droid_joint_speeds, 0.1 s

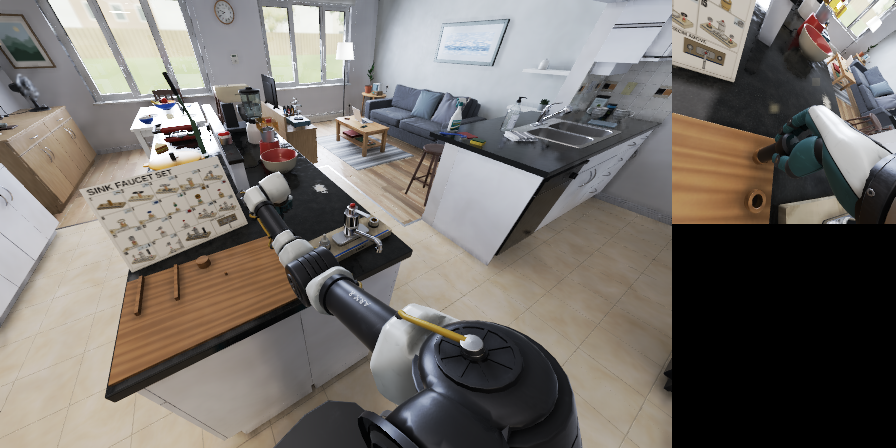R joints 58 7 44 -12 -68 26, 698 -354 105, 0 0 -100, 87 -50 0, 15, tips 15 30 124, 24 61 126, 6 60 125, -10 40 61, -21 40 55. Torso joints 419. Base. Head -42 38. Camera 60 -61 624, 58 -52 -63, -67 -74 0

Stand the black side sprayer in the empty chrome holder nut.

[0.00, 0.00, 0.00, 0.00, 0.00, 0.00, 0.99, 0.000, 0.000, 0.000, 0.000, 0.000, 0.000, 0.000, 0.000, 0.000, 0.000, 0.010, -0.010, -0.005, -0.002, -0.014, 0.000, 0.000, 0.000, 0.00, 0.00, 0.00]
